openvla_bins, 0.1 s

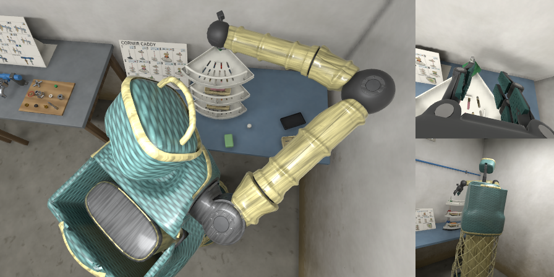R 84 -443 983, 19 -37 91, 97 18 -13, 51. Base. Camera 1297, -6 -35 -94

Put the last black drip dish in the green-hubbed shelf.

146 135 118 118 129 146 207 128 128 128
